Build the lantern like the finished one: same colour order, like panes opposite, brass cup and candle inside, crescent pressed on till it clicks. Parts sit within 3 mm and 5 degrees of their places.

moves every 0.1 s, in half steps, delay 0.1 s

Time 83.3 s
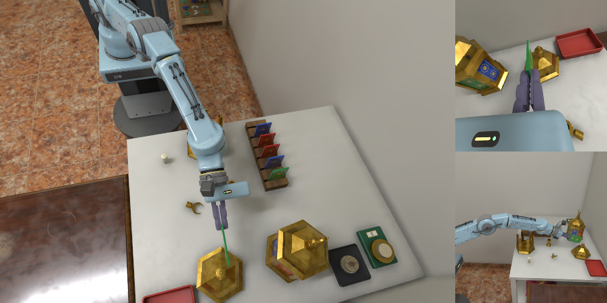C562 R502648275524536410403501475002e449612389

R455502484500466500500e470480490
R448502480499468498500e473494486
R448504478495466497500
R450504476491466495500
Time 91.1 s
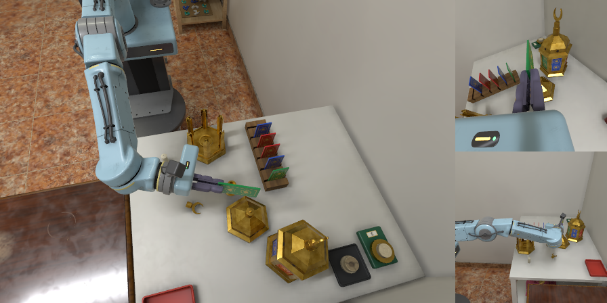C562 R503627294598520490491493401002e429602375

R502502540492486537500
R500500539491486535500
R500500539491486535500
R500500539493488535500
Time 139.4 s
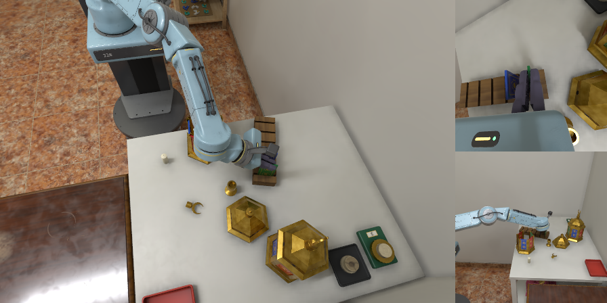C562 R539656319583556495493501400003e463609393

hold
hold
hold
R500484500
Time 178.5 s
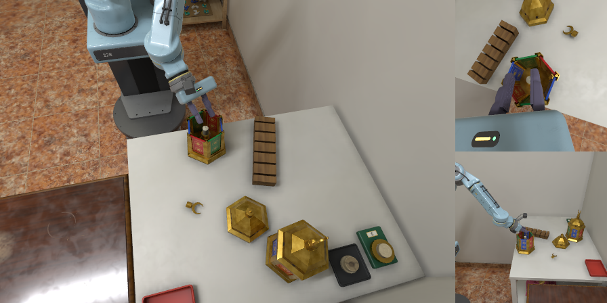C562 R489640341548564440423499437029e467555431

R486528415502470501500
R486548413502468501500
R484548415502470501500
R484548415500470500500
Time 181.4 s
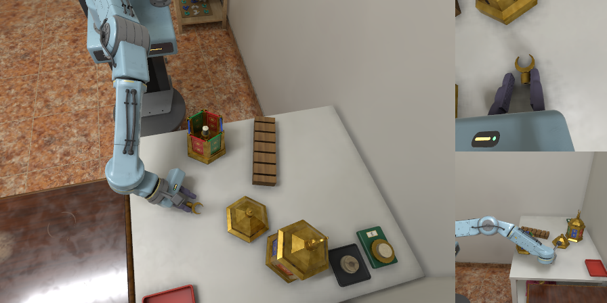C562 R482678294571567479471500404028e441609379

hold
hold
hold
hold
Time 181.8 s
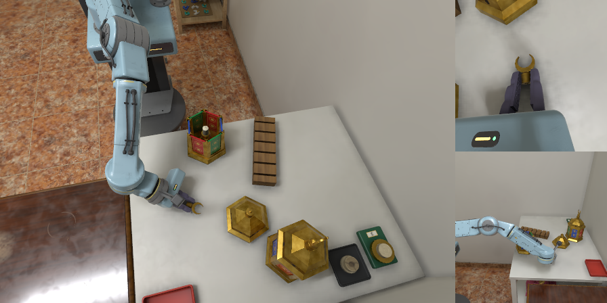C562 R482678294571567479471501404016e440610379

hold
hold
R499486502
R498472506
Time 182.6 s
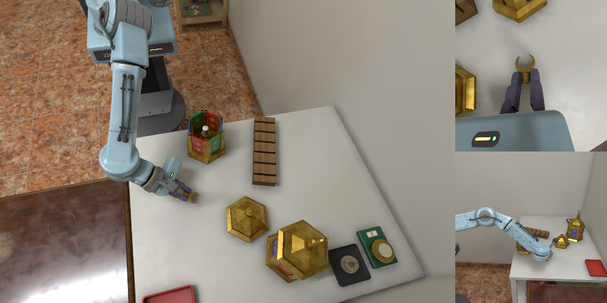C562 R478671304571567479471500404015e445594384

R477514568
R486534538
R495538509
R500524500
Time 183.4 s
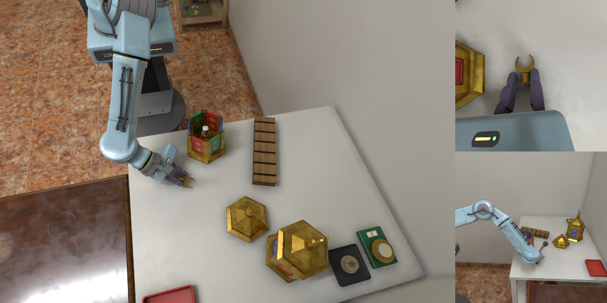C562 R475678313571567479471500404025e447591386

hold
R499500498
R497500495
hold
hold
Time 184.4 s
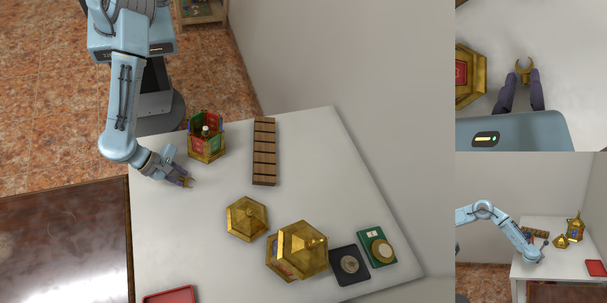C562 R476673312571567478470500405031e448589387

R576452450495522495500
R581454447495524495500
R583454446495524495500
R584454444496524493500
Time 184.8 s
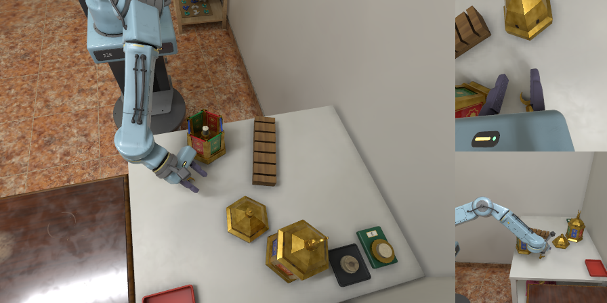C562 R490664303570564467457499410040e452590389

R582454443496526493500
R579456445495524495500
R568462454495520495500
R551470464497516495500
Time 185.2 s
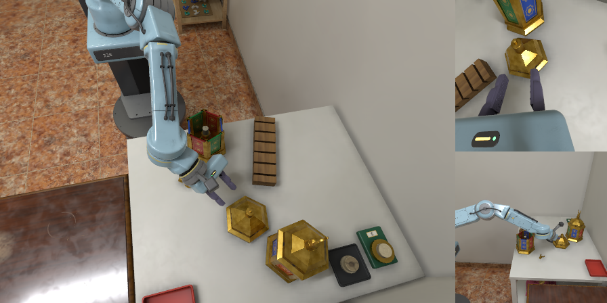C562 R509653290565559452441499420040e457601390

R544474466497514495500
R536484473497512497500
R526500480496508499500
R516508486498506499500
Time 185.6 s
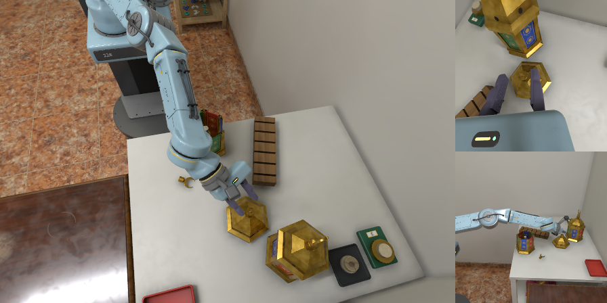C562 R518649284561556445433500426040e453613386

R508514492e457558476
R504510499e476530487
R504502501e493510496
Re504498501
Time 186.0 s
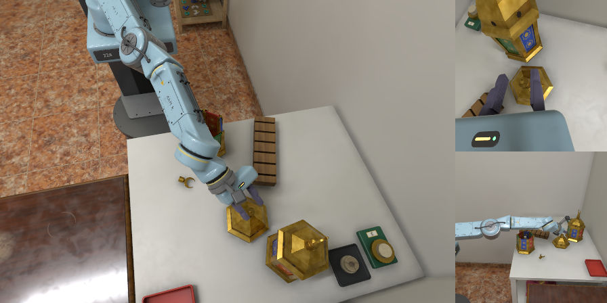C562 R520651283560556443432500427040e448620382

Re505494503
Re507494504
Re507494504
Re507494504
Re507494504
Re507494504
Re507494504
R500504500e503498505
R501514502501500498500e516494510
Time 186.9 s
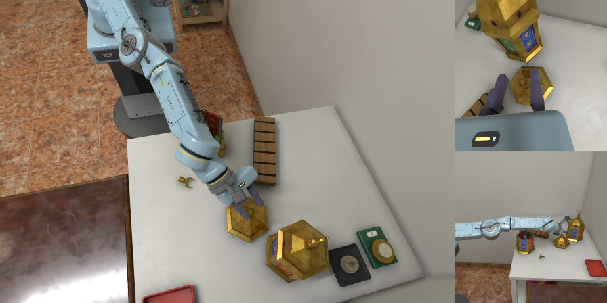C562 R520651283560556443432500427040e448620382

R505524503
R507532506
R505534505
R507530506499500498500
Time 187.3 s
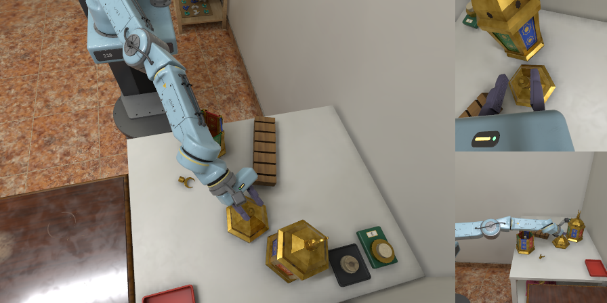C562 R521657284561556443432500427040e451622384

R505526505
R503522505
R503514503
R503508503
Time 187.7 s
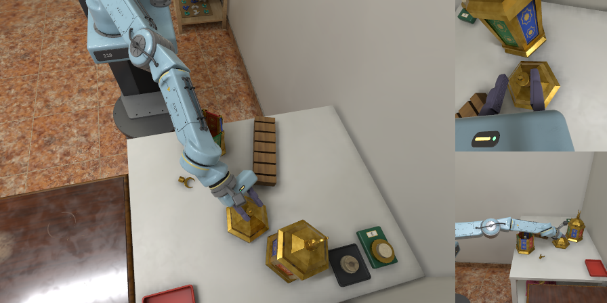C562 R522662285561555443432501427040e453623385

hold
hold
hold
R500500500500500500460
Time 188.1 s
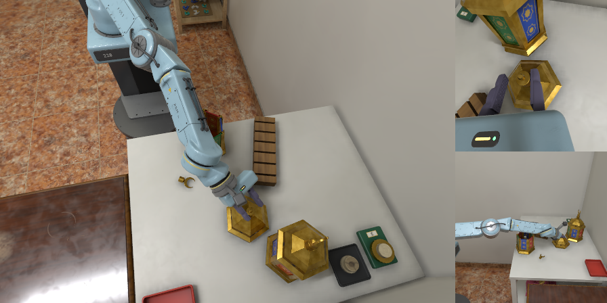C562 R522662285561555443431501427040e453623386

hold
hold
hold
hold
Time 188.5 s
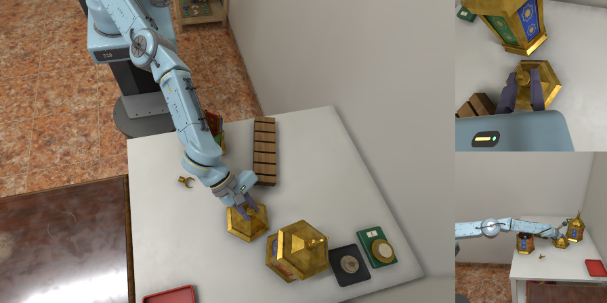C562 R522662285561555443431501427021e453623386

hold
hold
hold
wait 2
R500486500
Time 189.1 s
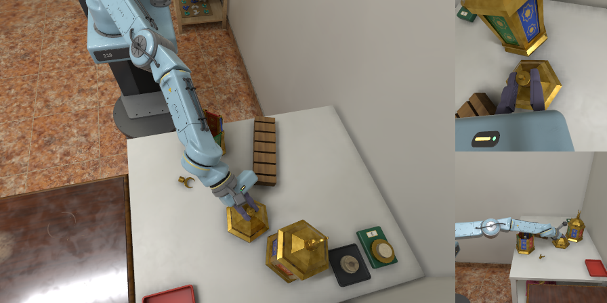C562 R522662285561555443432501427020e453623386

R500468500
R500438500
R498414501
R496400507
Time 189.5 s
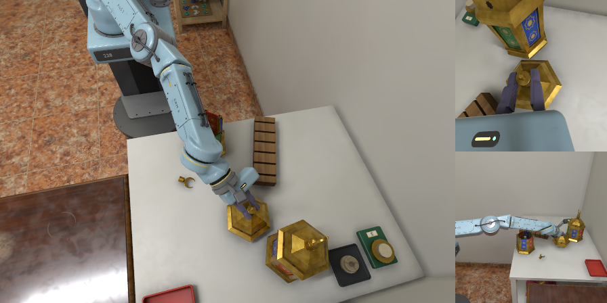C562 R522653285561555443432501427020e456613387

R494402515
R487426525
R482454537
R483470541
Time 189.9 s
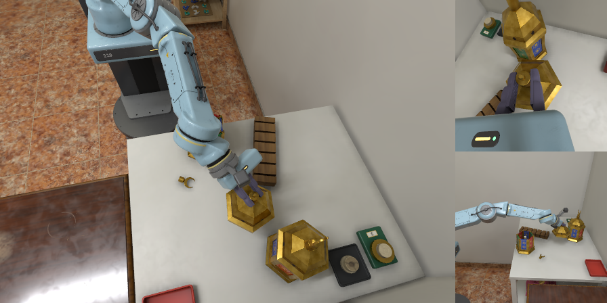C562 R520636289561555443432501427020e461594395

R477472546500498500500
R470480556
R465486569
R462490579500498500500
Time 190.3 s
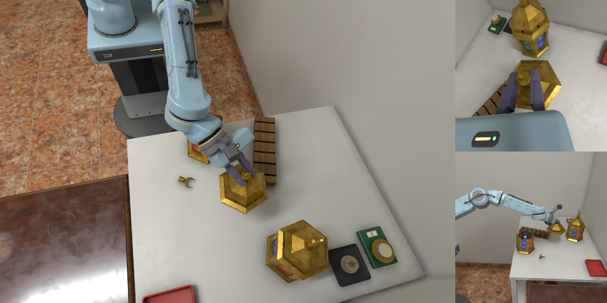C562 R514630300562554443432500426020e464576406

R458490588
R452490593502498501500
R454488593
R453488591500498500500e493438562
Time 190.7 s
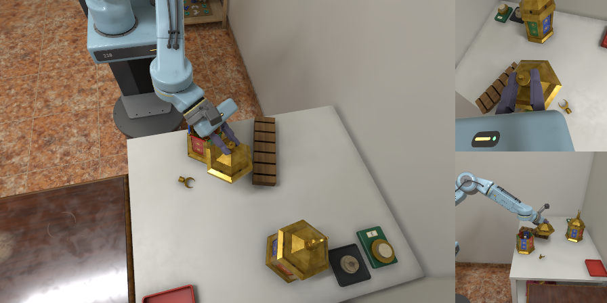C562 R505628319563555445433501425020e463559420

R452488593
R455492589500498500500
R456498586
R468512558
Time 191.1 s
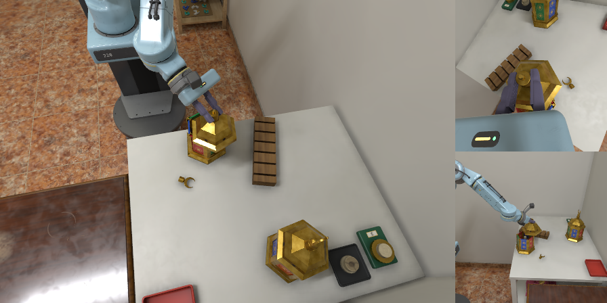C562 R495627339564555445435501424020e460548432

R485530525
R497530503
R500516500
R500500500500498500500
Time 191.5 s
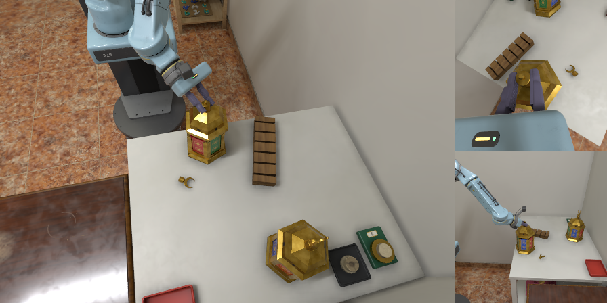C562 R492632345563555446435501424020e461549432

hold
hold
hold
R498500499
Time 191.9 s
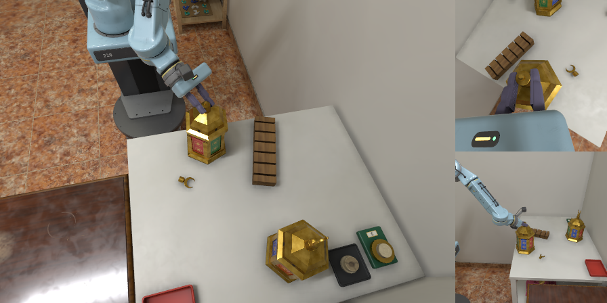C562 R492632344564555446435501424020e461549432

R497502497
R495504497
R497506497
R496508499
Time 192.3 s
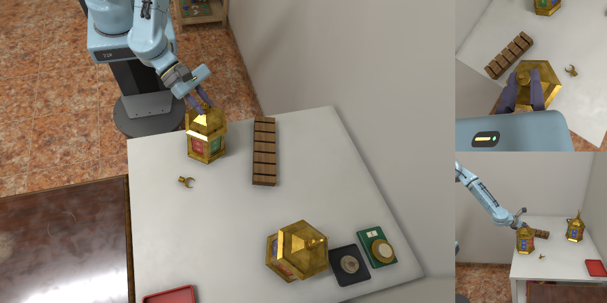C562 R491632344564555446435501424020e461549431

R498508499
R498510499
R498510499
R500510500
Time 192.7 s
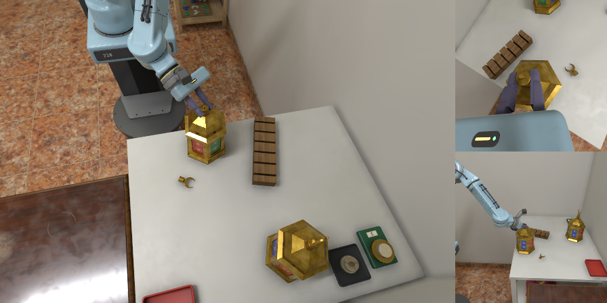C562 R491634344564555446435501424020e462550430

R500508500
R500506500
R500500500
hold
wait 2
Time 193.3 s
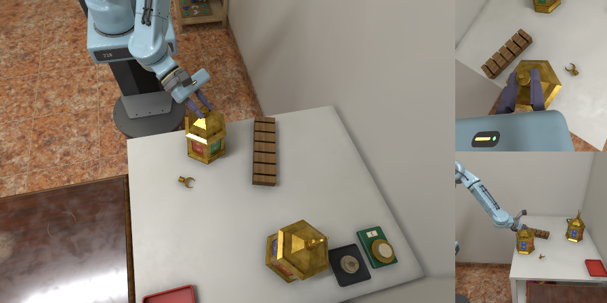C562 R491636344564555446435501424020e463551430

hold
hold
R500500500500500500510
R500500500500500500507
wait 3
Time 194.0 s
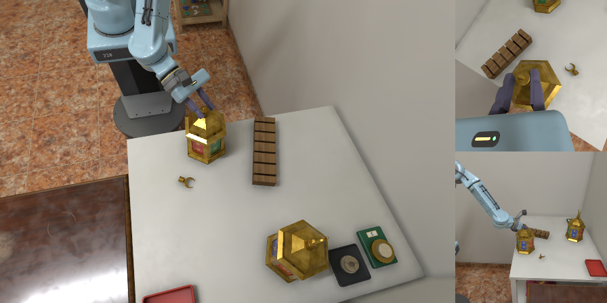C562 R491636344564555446435501424028e463551430

hold
R498486499
R497468497
R497438497
R499420498501500502507
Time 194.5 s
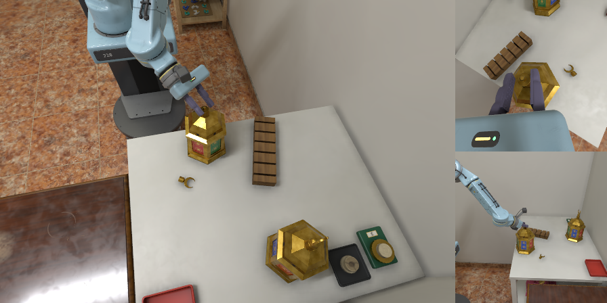C562 R490629343564555446435501424028e459547432

R496430491505496512500e473466522
R491456479511492522500e490490506
R487494470515490527500e504512485
R482520466517490529500
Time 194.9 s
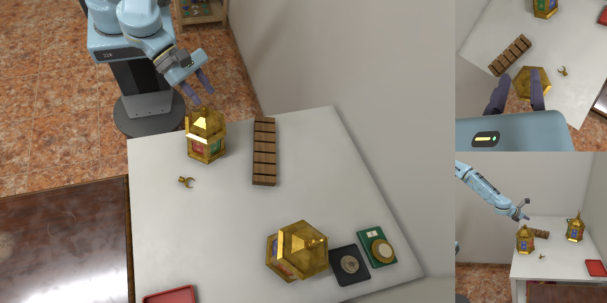C562 R488619339558566453439497421035e456544433

R482538466518488532500
R482542468518488532500
R480544468516490531500
R480544468516490533500
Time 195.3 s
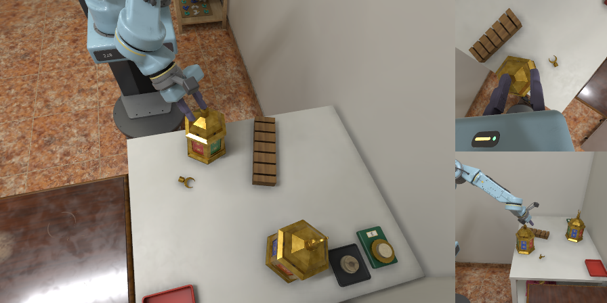C562 R485627332544584467447494415035e460553424

R480542468518488534500
R480542468518488532500
R480542466516490531500
R482540466516490531500
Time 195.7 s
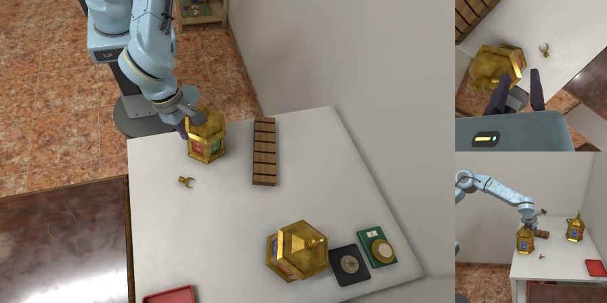C562 R480636325524595481456493411035e462566412

R482538468516488531500
R480540468517488529500
R482540466517488529500
R482540466517490529500
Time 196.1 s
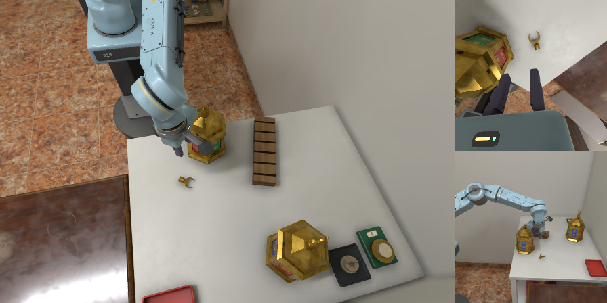C562 R476645318502600495465496406035e460581399

R483542472514492526500
R487544480511492520500
R491546481508492517500
R492554483507496512500
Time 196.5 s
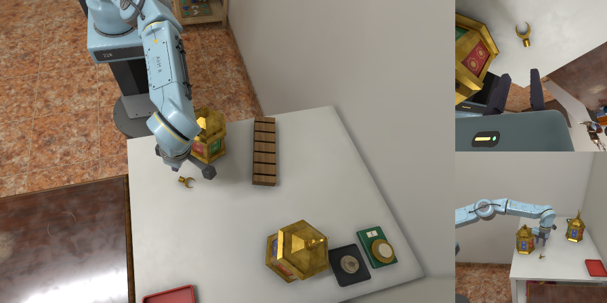C562 R473654313485599503471499404035e453599387

R496570491504498507500
R499572498501498502500
R502558501
R500536500
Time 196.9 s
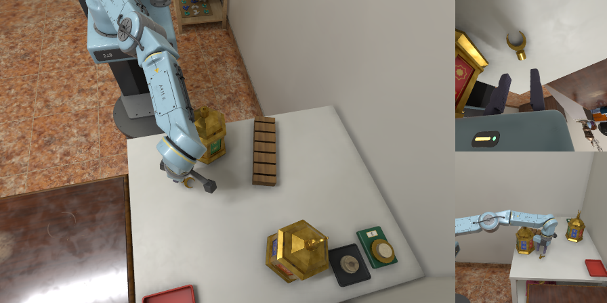C562 R473667312482598505472500404035e450610383

R501516498500500500500
hold
hold
hold
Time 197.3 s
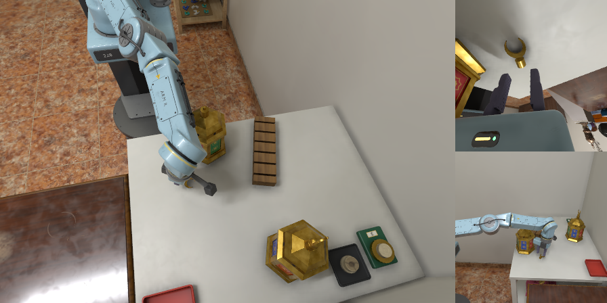C562 R473670311482598505472500404035e449613383

hold
R499512502
R500522506
R502528507
R504528507499500502500
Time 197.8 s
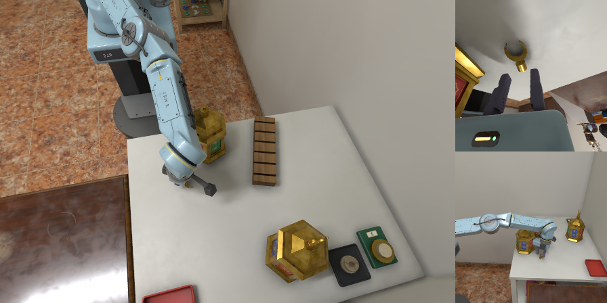C562 R473674312482598505472500404035e451613384

R502528507
R502522507
R501512504
hold
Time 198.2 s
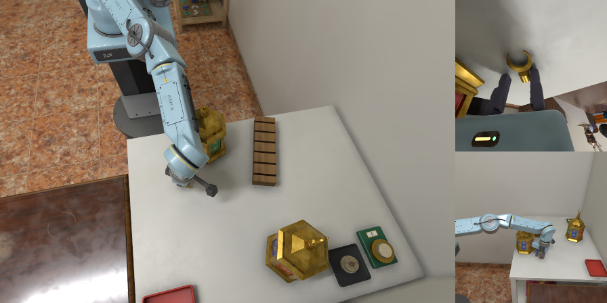C562 R473679314481598505472500404035e454615386

hold
R500500500500502500465
hold
hold
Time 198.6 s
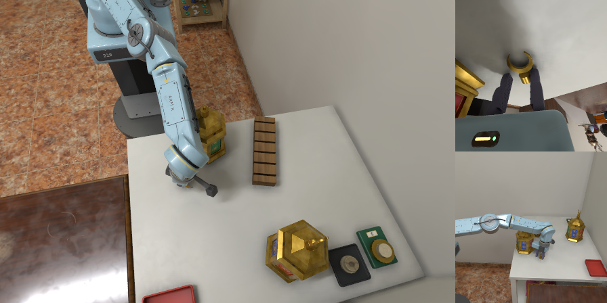C562 R473679314481598505471500404021e453615386

hold
hold
hold
hold
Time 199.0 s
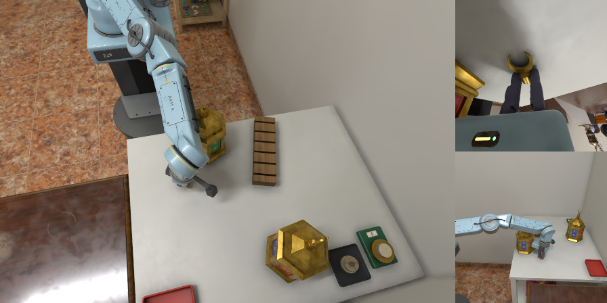C562 R473679314481598505471500404015e453615386

hold
R502484501
R502464501
R499434502
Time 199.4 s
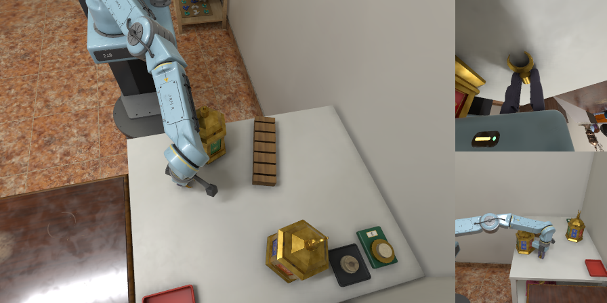C562 R474675314481598505471499404015e454613386

R499414502499500498500
R504404507494502492500
R507414512490504485500
R512430518485506477500
